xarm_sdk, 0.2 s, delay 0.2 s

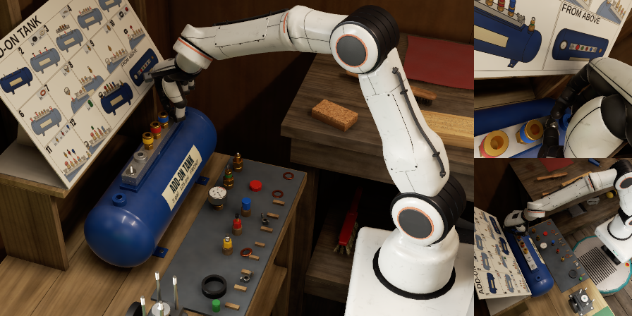R 687 -302 220, -1 0 -100, 64 -77 0, 6, tips 24 47 155, 25 84 156, 9 63 92, -15 59 82, -31 59 74. Base. Camera 187 1088 1263, 18 -76 -63, -97 -24 1
arm.set_servo_cartesian([686.7, -302.4, 220.0, -179.9, 0.4, 39.7])
arm.set_gripper_position(36)
arm.move_thumb(24.1, 46.7, 154.8)
arm.move_index(25.3, 84.2, 156.4)
arm.move_middle(8.9, 63.3, 91.6)
arm.move_ring(-14.6, 59.4, 81.7)
arm.move_little(-31.0, 58.7, 73.8)
base.move(0.0, 0.0, 0.0)

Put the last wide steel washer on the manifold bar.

arm.set_servo_cartesian([686.5, -301.8, 212.5, -180.0, 0.4, 39.7])
arm.set_gripper_position(38)
arm.move_thumb(24.1, 45.7, 154.8)
arm.move_index(25.3, 85.2, 156.3)
arm.move_middle(8.9, 63.4, 91.6)
arm.move_ring(-14.8, 59.7, 81.6)
arm.move_little(-30.4, 58.7, 73.6)
base.move(0.0, -0.1, 0.0)
